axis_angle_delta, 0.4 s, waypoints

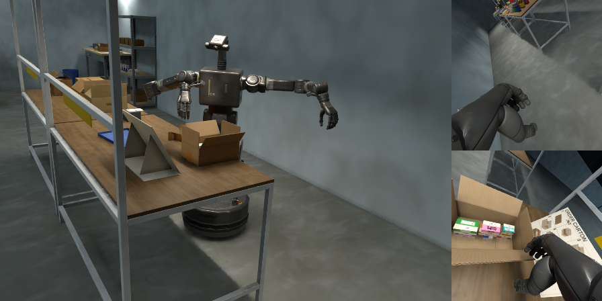R 531 -95 999, -3 1 -100, 98 21 -3, 60, tips 15 9 125, 21 85 126, 4 84 126, -13 85 121, -28 87 109. L 408 693 979, -6 -5 -100, -76 -64 7, 40, tips 15 -19 124, 21 -74 126, 4 -75 125, -13 -75 121, -27 -77 109. Base. Camera 2499 445 1491, -93 -15 -32, -17 98 5

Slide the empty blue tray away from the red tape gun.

right position: -2.0 -16.0 -4.2; rotation: -0.01 0.08 -1.00 28.2; gripper: 6.1; thumb: 0.0 -0.1 0.0; index: 0.0 0.0 0.0; middle: 0.0 -0.1 0.0; ring: 0.0 0.0 0.0; little: 0.0 0.0 0.0
left position: 0.0 0.0 0.0; rotation: 0.79 -0.61 -0.02 0.1; gripper: 4.0; thumb: 0.0 0.1 0.0; index: 0.0 0.0 0.0; middle: 0.0 -0.1 0.0; ring: 0.0 -0.1 0.0; little: 0.0 0.0 0.0
base: 0.0 0.0 0.0
